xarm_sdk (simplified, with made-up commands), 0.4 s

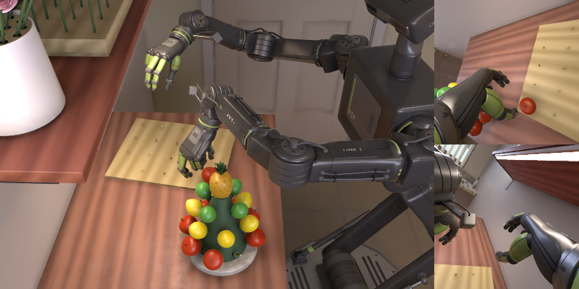R 612 -201 295, 38 43 -82, 53 63 57, 58, tips 15 10 124, 23 83 126, 6 83 126, -10 41 66, -22 39 59. L 531 -59 115, -20 -9 -98, -88 -42 22, 65, tips 14 -7 124, 24 -87 126, 6 -86 126, -10 -40 66, -21 -40 59. Base. Camera 623 878 1015, -11 -74 -66, -99 17 -2
right.set_servo_cartesian([612.3, -201.1, 295.2, 145.1, 0.3, 139.4])
right.set_gripper_position(517)
right.move_thumb(15.1, 10.0, 124.5)
right.move_index(23.3, 83.3, 125.8)
right.move_middle(6.2, 83.5, 125.6)
right.move_ring(-9.8, 40.5, 65.7)
right.move_little(-21.6, 38.7, 59.5)
left.set_servo_cartesian([530.6, -58.6, 115.3, 167.5, 0.0, -64.4])
left.set_gripper_position(572)
left.move_thumb(14.4, -6.7, 124.3)
left.move_index(24.2, -86.5, 125.7)
left.move_middle(6.1, -86.1, 125.7)
left.move_ring(-10.1, -39.7, 66.4)
left.move_little(-21.0, -39.6, 59.4)
base.move(0.0, 0.0, 0.0)

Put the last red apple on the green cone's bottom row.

right.set_servo_cartesian([612.3, -200.4, 295.0, 145.1, 0.3, 139.4])
right.set_gripper_position(520)
right.move_thumb(15.0, 9.6, 124.5)
right.move_index(23.3, 83.1, 125.8)
right.move_middle(6.2, 84.1, 125.6)
right.move_ring(-9.9, 40.8, 64.9)
right.move_little(-21.2, 39.2, 59.2)
left.set_servo_cartesian([503.9, -83.8, 82.3, 167.4, 0.1, -64.4])
left.set_gripper_position(571)
left.move_thumb(14.5, -6.3, 124.3)
left.move_index(24.2, -87.2, 125.6)
left.move_middle(6.0, -86.3, 125.6)
left.move_ring(-10.1, -39.8, 66.5)
left.move_little(-20.7, -39.6, 59.4)
base.move(0.0, 0.1, 0.0)
